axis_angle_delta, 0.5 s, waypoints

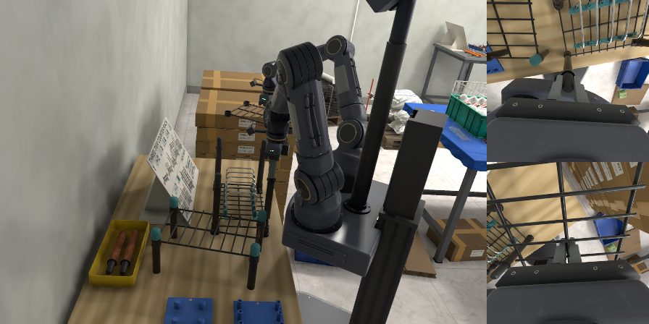R 503 -391 255, 0 0 -100, 2 -100 0, 6. L 259 67 259, 0 0 -100, 27 -96 0, 20. Base. Camera -199 1197 910, 40 -80 -45, -87 -48 8

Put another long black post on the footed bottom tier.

right position: 0.0 0.0 0.2; gripper: 0.0
left position: 0.1 0.2 -0.1; rotation: 0.63 -0.78 0.04 0.2; gripper: 0.0
